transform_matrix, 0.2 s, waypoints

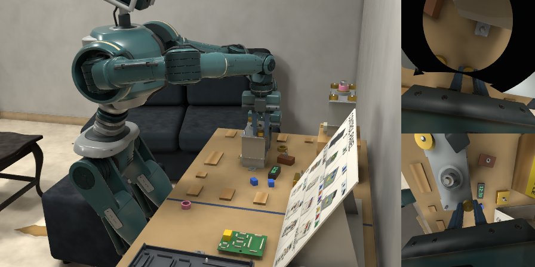R 489 -81 140, 0 0 -100, 100 9 0, 22. L 472 115 17, -1 1 -100, -100 2 1, 22. Base. Camera 686 -1379 649, -27 89 -37, 96 28 -3
right matrix: -0.094 0.996 0.004 0.489 0.996 0.094 -0.003 -0.081 -0.004 0.003 -1.000 0.140; gripper: 0.022
left matrix: -0.020 -1.000 -0.005 0.472 -1.000 0.020 0.011 0.115 -0.010 0.005 -1.000 0.017; gripper: 0.022
base: 0.000 0.000 0.000

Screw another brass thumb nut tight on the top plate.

right matrix: 0.218 0.976 -0.001 0.489 0.976 -0.218 0.004 -0.081 0.003 -0.002 -1.000 0.140; gripper: 0.012
left matrix: -0.021 -1.000 -0.003 0.472 -1.000 0.021 0.009 0.115 -0.009 0.004 -1.000 0.015; gripper: 0.000
